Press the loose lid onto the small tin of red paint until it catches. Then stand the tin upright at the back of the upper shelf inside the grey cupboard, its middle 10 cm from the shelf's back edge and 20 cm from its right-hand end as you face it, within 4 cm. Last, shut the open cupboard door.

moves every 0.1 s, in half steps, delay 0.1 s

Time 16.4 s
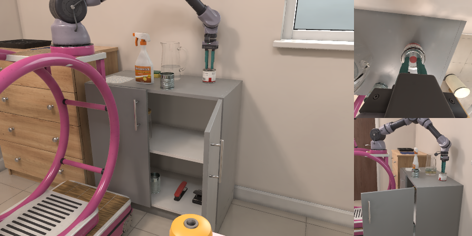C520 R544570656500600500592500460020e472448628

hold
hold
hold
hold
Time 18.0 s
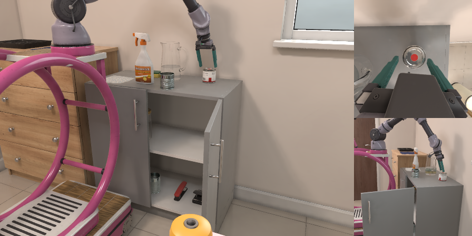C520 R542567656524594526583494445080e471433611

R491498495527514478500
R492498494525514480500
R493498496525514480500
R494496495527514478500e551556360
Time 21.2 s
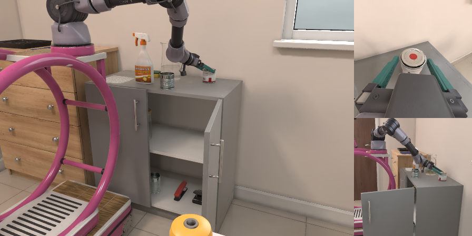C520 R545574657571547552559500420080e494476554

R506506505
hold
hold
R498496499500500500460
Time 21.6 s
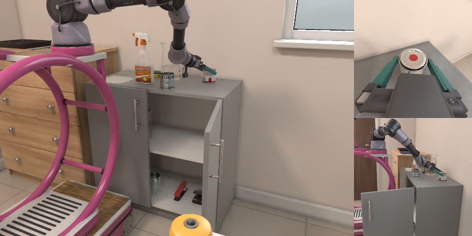C520 R546575657571547552559500420080e494477555

R498498499500500500460
R498498499500500500460
R497496500500500500460
R497496500500500500490
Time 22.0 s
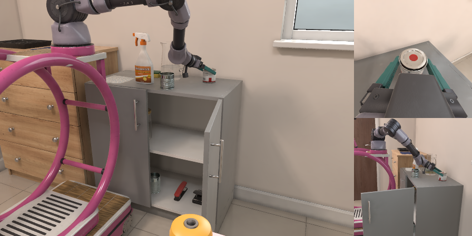C520 R546575657571547552559500420070e494477555

R497496500500500500490
R497496500500500500490
hold
hold
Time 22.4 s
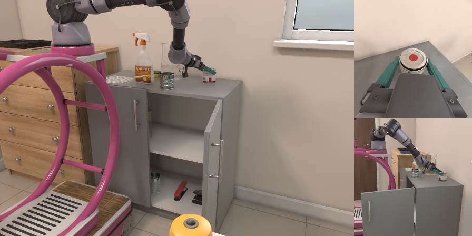C520 R546575657571547552559500419070e494477555

hold
hold
R497484497
R495468490e495480485
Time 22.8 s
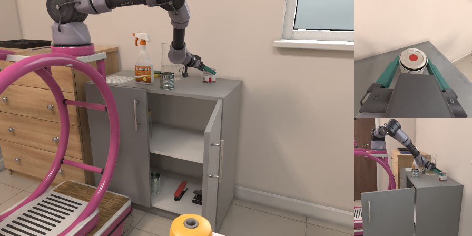C520 R546574657571547552559500420070e494476555

R487450473
R475444452501502498500
R460458429
R452482412501502498500e474484420
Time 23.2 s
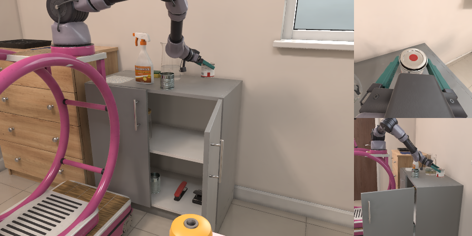C520 R542566650571547552559500419070e492469549

R450494405e470498412
R449496406500502500500e466498413
R449496406500502500500e462496415
R449496406500502500500e458496417
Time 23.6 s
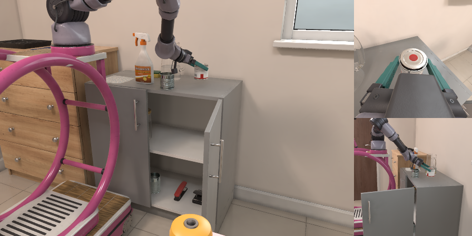C520 R530565627572547551557500418070e483465526

R447496405501502498500
R447496405501502498500
R449498406500502500500e441492421
R449498406500502500500e436492421
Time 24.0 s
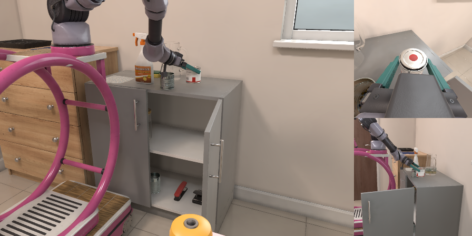C520 R520565609573547550556500417070e475464513

R449496406500504500500e429490423
R449498406
R449506406
R449518412500498500500
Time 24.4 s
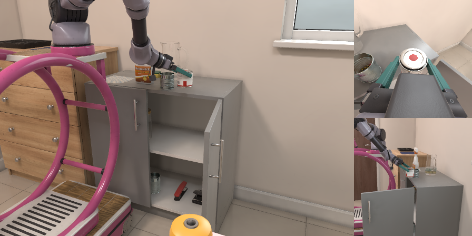C520 R509565588574547548555500416070e460462496

R453542428500494500500
R458568448501490498500e454562450
R468588473500486497500e479586463
R478600495498484499500e501592483
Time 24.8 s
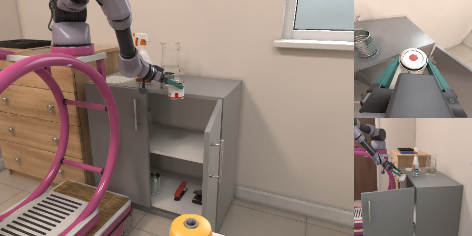C520 R500577574571546553559500419070e446468484

R484604507499484502500e515590497
R485602511499482502500e517588504
R490598521500482500500e525588514
R500596531500484500500e533586526
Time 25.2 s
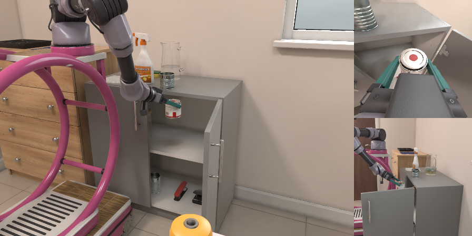C520 R497600576564547561569500428070e447488482

R508590546500484500500e544582538
R516582558500484500500e549576547
R524572570500484500500e551570557
R530562576498486499500e552562563
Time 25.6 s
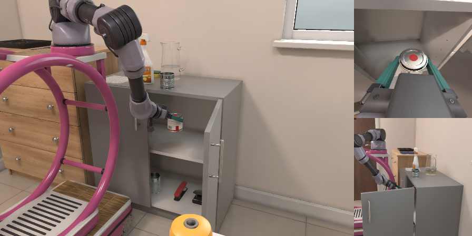C520 R500622589554546570579500438070e459511493

R532556580498488499500e551558567
R532556580499488502500e547556572
R533556581500486500500e543554573
R533556581500486500500e539554578
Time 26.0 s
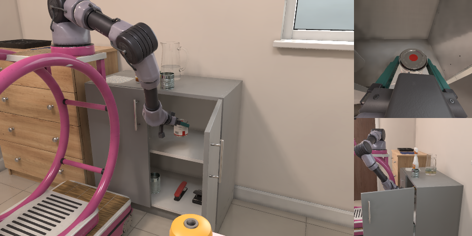C520 R507634605548547574584500446070e467520504

R532554580500488500500
R533554578500488500500
R533554581500488500500
R533552581500490500500
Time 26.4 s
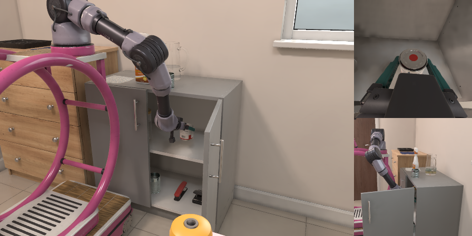C520 R516648625539547579590500456070e477534527

R533544578498492499500
R531536574498494499500
R531528571
R528524566
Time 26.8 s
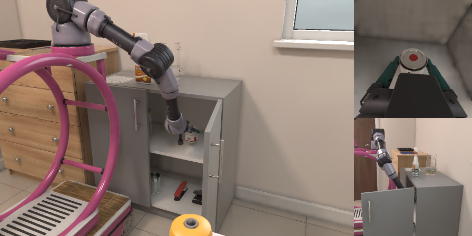C520 R522657640535547581592500460070e480541543

R522518551e506518570
R514514533
R508512518500500500500
R502512507
